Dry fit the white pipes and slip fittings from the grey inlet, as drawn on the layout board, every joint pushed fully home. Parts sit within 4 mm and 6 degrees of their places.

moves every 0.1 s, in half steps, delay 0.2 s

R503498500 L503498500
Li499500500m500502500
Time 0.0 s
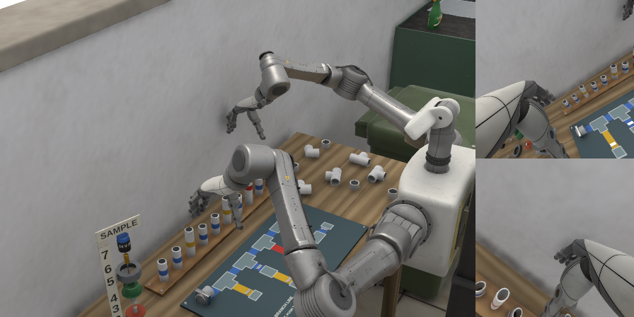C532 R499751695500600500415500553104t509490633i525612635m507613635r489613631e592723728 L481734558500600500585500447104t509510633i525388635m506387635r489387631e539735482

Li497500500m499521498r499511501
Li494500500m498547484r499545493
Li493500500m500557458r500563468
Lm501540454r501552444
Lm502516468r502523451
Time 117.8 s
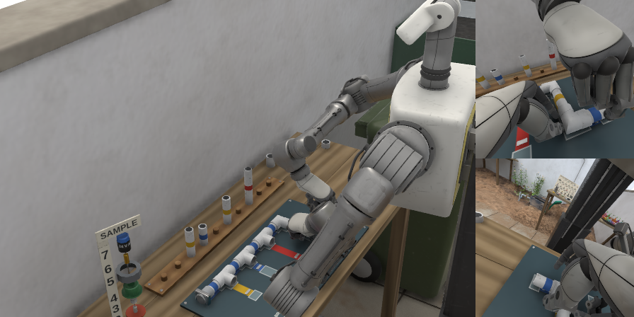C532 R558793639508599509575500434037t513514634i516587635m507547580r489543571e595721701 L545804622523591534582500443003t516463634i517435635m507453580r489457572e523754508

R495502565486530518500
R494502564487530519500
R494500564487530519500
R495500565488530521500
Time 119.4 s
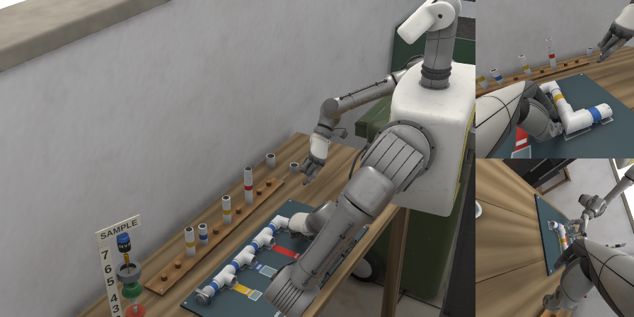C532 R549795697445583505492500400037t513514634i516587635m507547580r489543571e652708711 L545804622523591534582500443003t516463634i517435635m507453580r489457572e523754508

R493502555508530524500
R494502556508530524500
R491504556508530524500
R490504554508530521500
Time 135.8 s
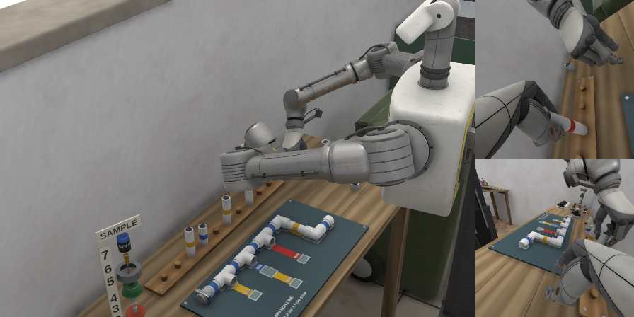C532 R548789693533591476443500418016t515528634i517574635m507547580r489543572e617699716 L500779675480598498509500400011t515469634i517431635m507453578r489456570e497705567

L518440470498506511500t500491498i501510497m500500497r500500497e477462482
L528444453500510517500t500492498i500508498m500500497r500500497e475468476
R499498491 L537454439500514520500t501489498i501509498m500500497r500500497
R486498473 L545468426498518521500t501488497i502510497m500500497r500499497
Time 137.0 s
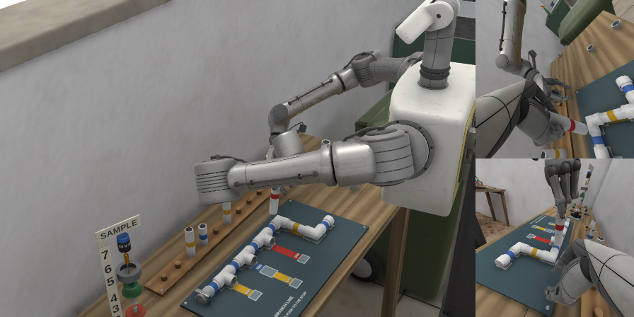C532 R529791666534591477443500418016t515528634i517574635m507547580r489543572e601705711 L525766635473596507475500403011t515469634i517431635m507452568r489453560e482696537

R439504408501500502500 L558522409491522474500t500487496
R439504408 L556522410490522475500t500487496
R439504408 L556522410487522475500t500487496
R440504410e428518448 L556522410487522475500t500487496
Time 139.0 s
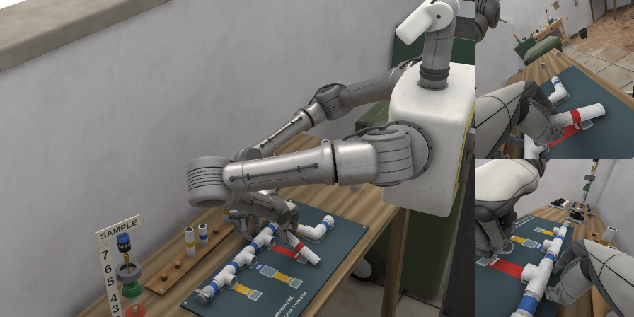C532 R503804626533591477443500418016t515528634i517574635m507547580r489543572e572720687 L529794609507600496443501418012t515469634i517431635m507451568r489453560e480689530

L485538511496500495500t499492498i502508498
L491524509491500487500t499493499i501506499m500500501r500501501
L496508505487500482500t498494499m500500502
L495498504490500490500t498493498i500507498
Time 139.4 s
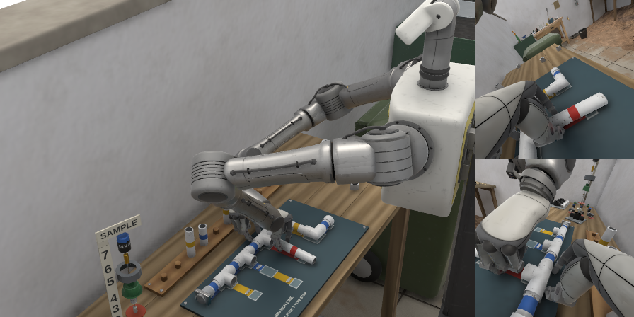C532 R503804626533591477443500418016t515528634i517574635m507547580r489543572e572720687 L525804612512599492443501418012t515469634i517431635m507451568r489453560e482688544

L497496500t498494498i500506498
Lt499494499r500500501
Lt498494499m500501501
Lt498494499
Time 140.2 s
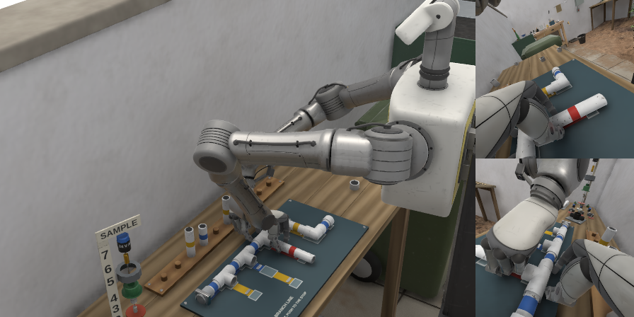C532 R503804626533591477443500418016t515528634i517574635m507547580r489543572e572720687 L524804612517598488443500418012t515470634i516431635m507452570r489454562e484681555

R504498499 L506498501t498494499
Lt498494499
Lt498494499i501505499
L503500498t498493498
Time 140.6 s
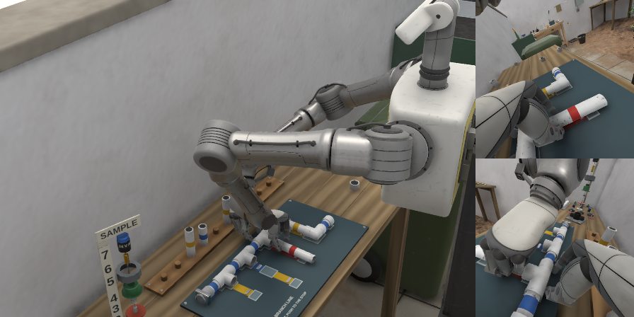C532 R504804626533591477443500418016t515528634i517574635m507547580r489543572e573720688 L525804613517598488443500418012t515470634i516431635m507452570r489454562e485681555

R502498499 Lt498493498
L502498499500498500500t498494499
L497498500500496500500t498494499i501506499
R503498498 L494500502t498494499
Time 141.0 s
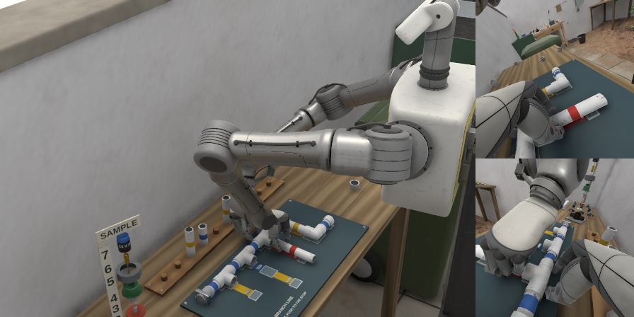C532 R504804626533591477443500418016t515528634i517574635m507547580r489543572e573720688 L525804613517598488443500418011t515469634i517431635m507452570r489454562e485682555

L491500504500498500500t498494498
L490498507t498494498
L490498507t498494498
L489498505t498494498
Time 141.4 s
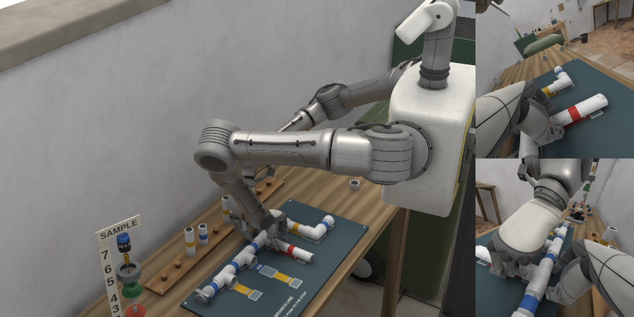C532 R504804626533591477443500418016t515528634i517574635m507547580r489543572e573720688 L523804614518598488445500417011t515469634i517431635m507452570r489454562e485681556

L492498506t498494499
L492498506t498494499
L491498504t498494499
L494498502t498494498
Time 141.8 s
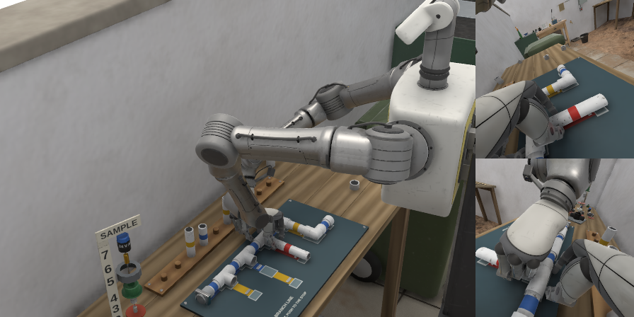C532 R504804626533591477443500418016t515528634i517574635m507547580r489543572e573720688 L520804616517598488445500417012t515469634i517431635m507452570r489454562e486679560

Lt498494498
R499498498 Lt498494498
R496498501 Lt498494499
R497498502 Lt498494499
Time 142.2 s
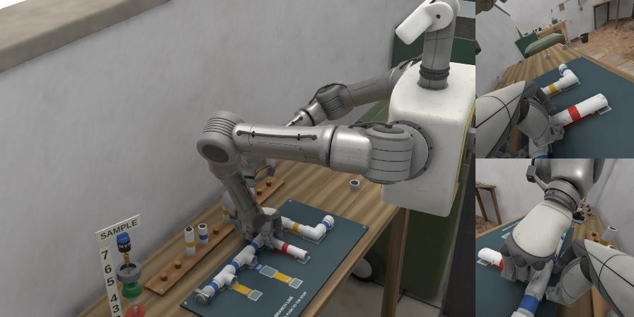C532 R504804626533591477443500418016t515528634i517574635m507547580r489543572e573720688 L519804616517598488445500417012t515469634i517431636m507452570r489454562e487679561

Lt498494499
Lt498494498
Lt498494498
Lt498494498
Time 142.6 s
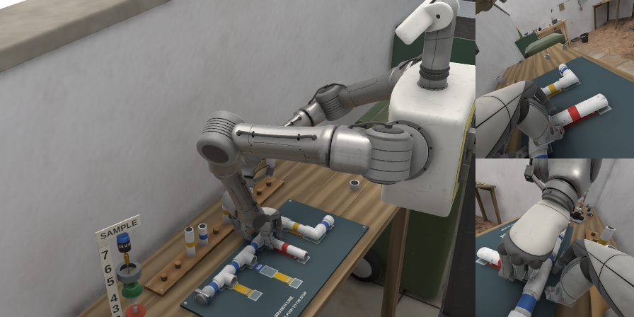C532 R503804627533591477443500418016t515528634i517574635m507547580r489543572e572720687 L519804616517598488445500417012t515469634i517431636m507452570r489454562e487679561

Lt497494499
Lt497494499
Lt497494499
Lt498494499
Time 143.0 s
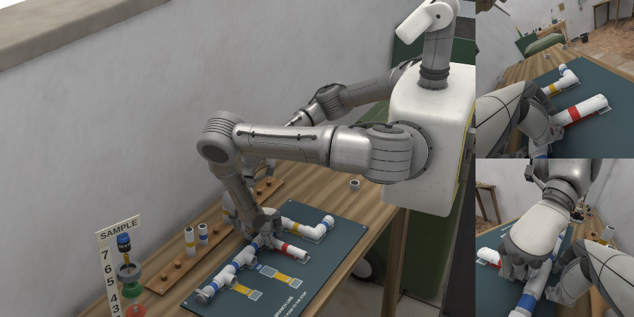C532 R503804627533591477443500418016t515528634i517574635m507547580r489543572e572720687 L519804616517598488445500417012t515469634i517431636m507452570r489454562e487679561

Lt498494498
L500500497t498494498
Lt497494498
Lt497495499
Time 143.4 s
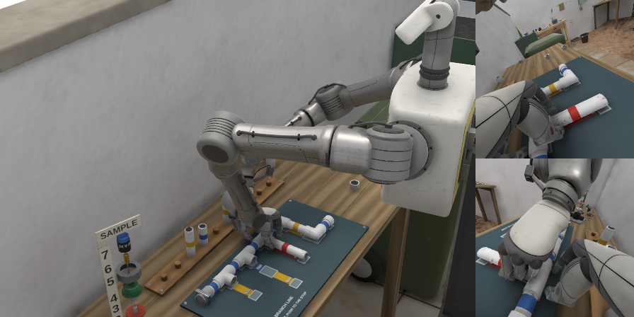C532 R503804627533591477443500418016t515528634i517574635m507547580r489543572e572720687 L519804616517598488445500417011t515469634i517431636m507452570r489454562e487679561

Lt497495499
R499494498t500497500i500503500 Lt498496499i500505499
R494478502t499494500i500506500 L503498498502500503500t499498500i500501500
R490460507t499491500i500509500e487476507 L503498498504500505500t500500499i500499500
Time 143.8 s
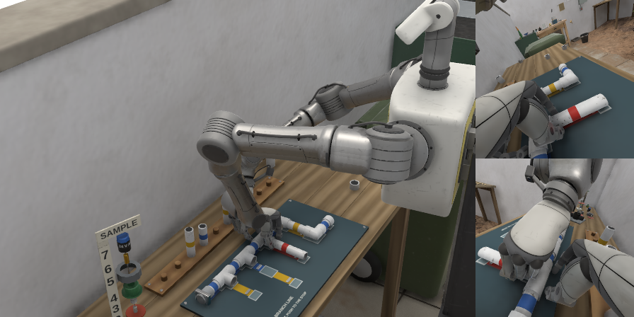C532 R503804627533591477443500418017t515527634i517574635m507547580r489543572e572720687 L519804616517598488445500417012t515469634i517431635m507452570r489454562e487679561

R490450517501500502500t498490500i499510500e491468514 Lt500501500
R494450529504498505500t499492500i500508500e498468521 Li500499500
R506464553508494511500 Lt500501500i500499500
R522480575512492516500 Lt499503500i500497500
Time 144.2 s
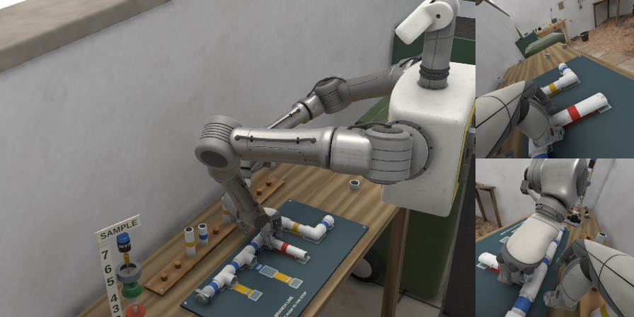C532 R500794631532592478444500417034t513516634i516586635m507547580r489543572e572713692 L519804616515598490445500417014t515471634i517429636m507452570r489454562e486680558

R541490584514490522500 Lt499506500i500493500m500500502r500501503
R556496581515490524500e571478554 L504494499t499509500i500490500m500501506r500501505
R570498570516490525500e581476555 L500480500m500500507r500501506
R582498559514488527500e592476552 L494462502i499496500m500500506r500501505
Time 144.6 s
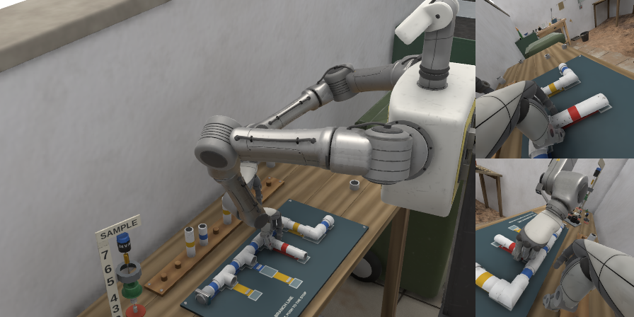C532 R507792649518598489449500414037t513514634i517588635m507547580r489543572e585708703 L519804616515598490445500417023t514476634i517422636m507453573r489455565e486680558

R595500550514488527500 L492450503500502500500m500500504r500501504
R604500541513488525500 L491448504500506500500
R609498538513488525500 L491458504499516498500m500500502e525446551
R609500538512490526500 L491470504499524496500e524470547
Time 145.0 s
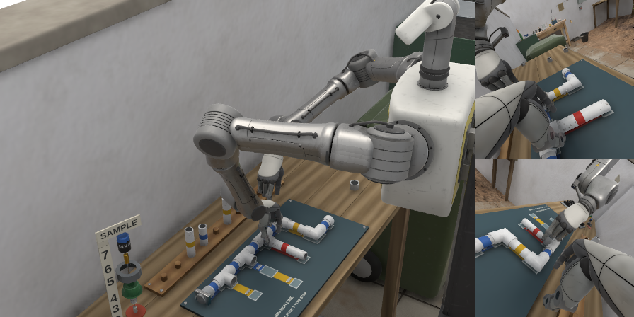C532 R526792661498600501457500410037t513514634i517588635m507547580r489543572e608702714 L517795618515598490443500418029t514480634i516418636m507453579r489456571e486670560

R607500536510490527500 L491480501496532495500e513498525
R606502534510488527500 L490486497494534495500e507516517
R606502534512488526500 L484490495494534495500e507524517
R609502535510490527500 L476490498493530493500e511530522
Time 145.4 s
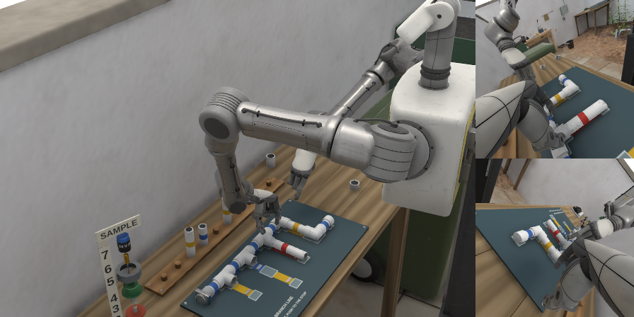C532 R546792669480598508463500407037t513514634i517588635m507547580r489543572e628697718 L515790619515598485429500430029t514480634i516418636m507453580r489456571e489666566

R610504529510490527500 L466492500489522491500
R610506526508488529500 L457494502486512491500e511546515
R612510518508488529500 L457498502486498491500e503554500
R609508515508490529500 L456498500489486491500e497546490
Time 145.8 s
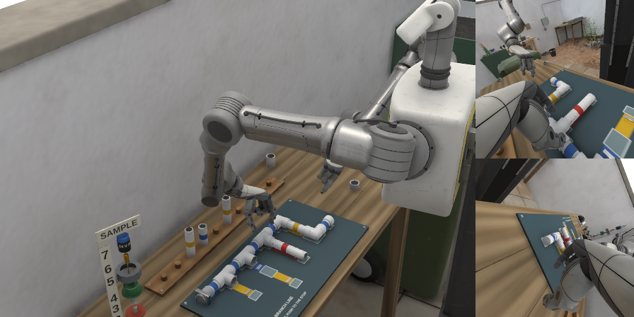C532 R568792676459590512472500404037t513514634i517588635m507547580r489543572e651687717 L509788619516596476417500445029t514480634i516418636m507453580r489456571e491671569

R611508504508490529500 L464498499493476493500e490536475
R615508498505488528500 L478500496495468496500e483522463
R618510499505488528500 L488498497497466500500e478518456
R617512502504488529500 L490498497499468498500e482512454
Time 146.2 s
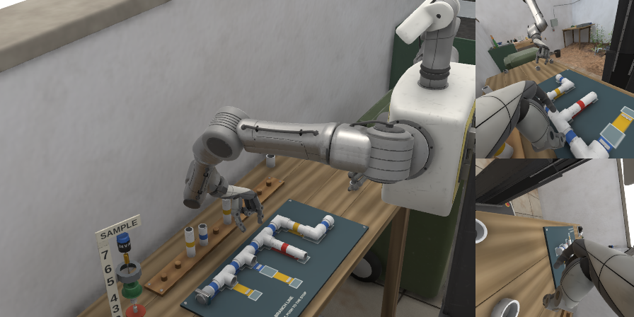C532 R591794680439578513479500402037t513514634i517588635m507547580r489543572e658674716 L501788619525592471424500435029t514480634i516418636m507453580r489456571e490679566

R610512502504490529500 L490498497500472497500e484518460
R598512503504490526500 L493500497499478498500e487520465
R583510502504492522500 L496500498500488500500
R567508501503494518500
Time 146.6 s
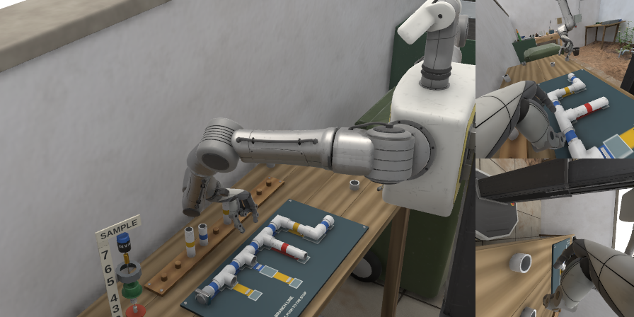C532 R615795681423563510487500401037t513514634i517588635m507547580r489543572e665675713 L499788619533591476440500420029t514480634i516418636m507453580r489456571e485682557

R539504499500496510500
hold
hold
R499498498
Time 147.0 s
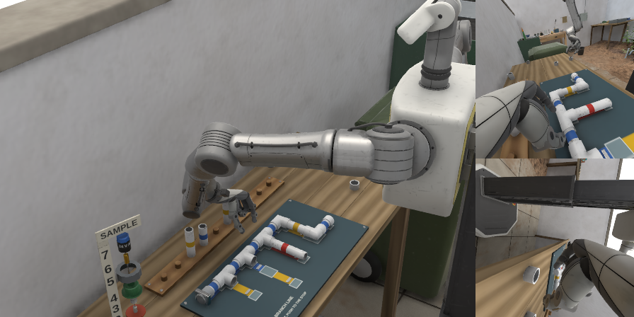C532 R626796681416554507491499400037t513514634i517588635m507547580r489543572e668679712 L499788619534591477443500418029t514480634i516418636m507453580r489456571e484683554

hold
hold
hold
hold
R500500497
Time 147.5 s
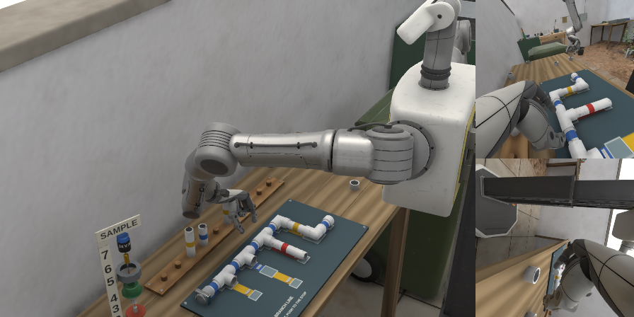C532 R626796681417555507491500400037t513514634i517588635m507547580r489543572e668680712 L499788619534591477443500418029t514480634i516418636m507453580r489456571e484683554

R498500497
hold
R500498497
hold
hold
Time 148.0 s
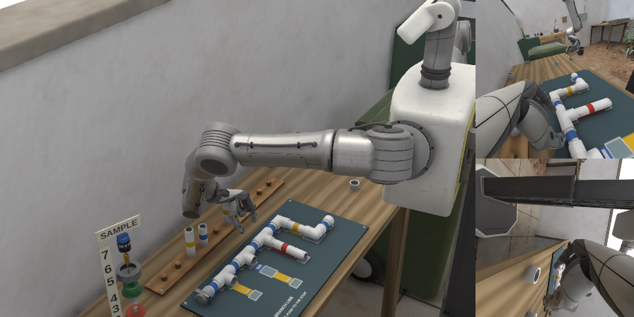C532 R626796681417555507491500400037t513514634i517588635m507547580r489543572e668680712 L499788619534591477443500418029t514480634i516418636m507453580r489456571e484683554

R500512497t501504500i500497500 L508508511t500497501i500505500
R502526496503500500500t501506500i499495500 L515518528t500496501i500506500e514540519
R500536497 L524530540t501496500i500507499e520562518
R502540499i500495500 L523538538t501495500i500505500e524570520
R500536497i500495500 L515542524t500497499i500503499e526564516
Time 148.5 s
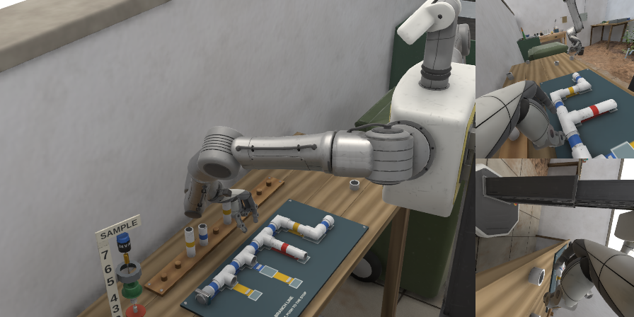C532 R626800681416554508491500400030t513519634i516584635m507547580r489543572e668683712 L501791623534591477443500418024t514478635i516423636m507453580r489456571e486686556

R499526496500500500500t500502500i500495500 L506542508t500493499i501507499m500500498r500500499e524556510
R499512496t500503500i500495500 L502538496t500498500i500501500m499500500r500500501
Rt501503500i500495500 L505532494t500498500i500502500r500501500
Rt501504500i500495500 L505520494t500501501i500497501m500500501r500500501
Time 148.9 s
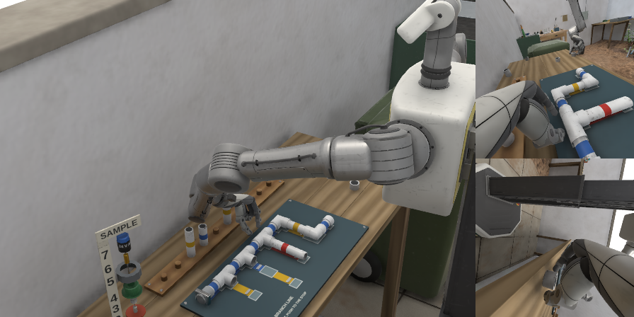C532 R626808681416554507492500400025t514521634i516579635m507547580r489543572e667690711 L503800628534591476443500418015t515472634i517429635m507453579r489456570e490699558

Ri500495500 L508508494t500501500
Rt501504500i500495500 L505500494
Ri500495500
Ri500496499r500500499 Li499500500
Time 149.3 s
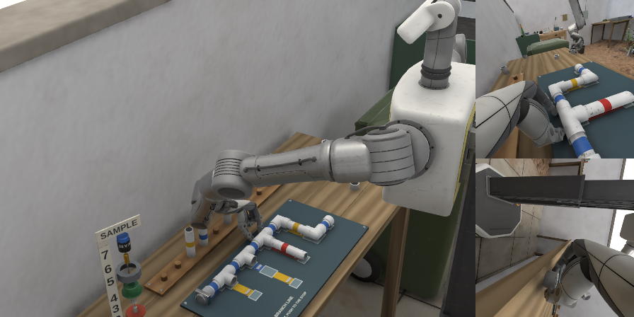C532 R626808681416554507491500400019t514525634i516573636m507547580r489543572e666691711 L504804627534591477443500418017t515472634i517426636m507453580r489456572e492704558

R500494497t500508498i501491497m500500497r500500497
R502476499t501514497i502487496
R499458498t501514497m500500496r500500497
R490444500500500497500t501515497i502487497m500500497r500500497
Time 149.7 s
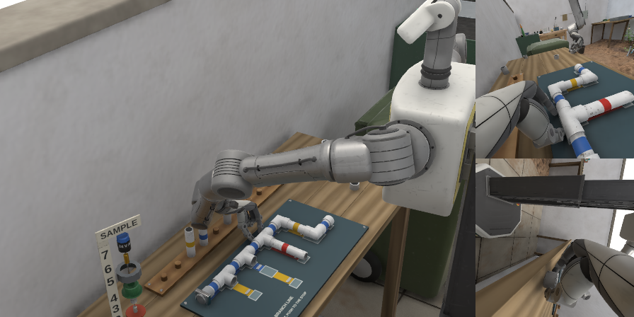C532 R626806681416554507491500400017t514525634i517571635m507547578r489543569e667689712 L504804627534591477443500418017t515472634i516426636m507453580r489456572e492704558

R476440500499502496500t501515497m500500497r500500497
R446450504497504490500t501514497m500500497r500500497
R421464510498506484500t501514497m500500497r500501497
R402474514498508480500t501514497m500500497r500501497
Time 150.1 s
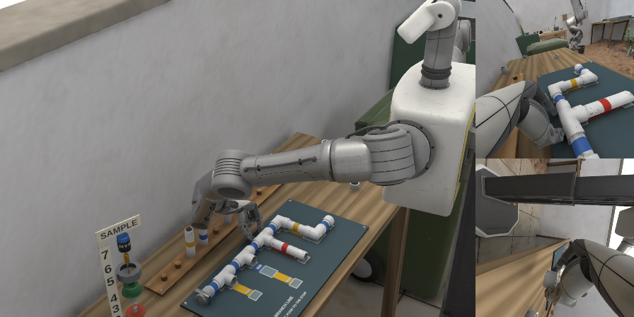C532 R620795682419558509490500401017t515526634i517571635m507547574r489543566e668676712 L504804627534591477443500418017t515472634i516426636m507453580r489456572e492704558

R392480514496508478500t501514497m500500497r500501497
R388482516496508478500t501514497m500500497r500501497
R390482515495510476500t501514497m500501497
R391482510495510476500t501514497r500501499e450500516
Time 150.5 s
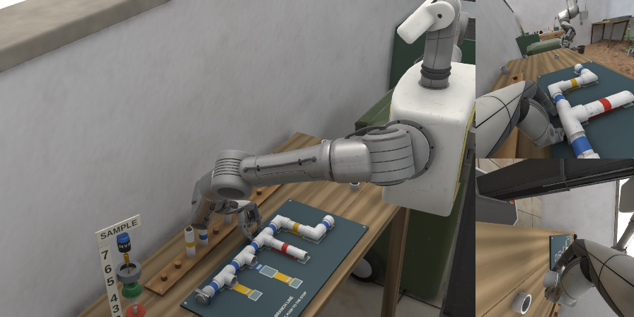C532 R600791685429569511485500401017t515526634i517571635m507547571r489545562e665671714 L504804627534591477443500418017t515472634i516426636m507453580r489456572e492704558

R394482503495510476500t501514497m500501499r500502499e441504518
R397484488495510476500t501514497m500501499e438510517
R406488469495510476500t501514497e436516517
R414490446494510475500t501514497
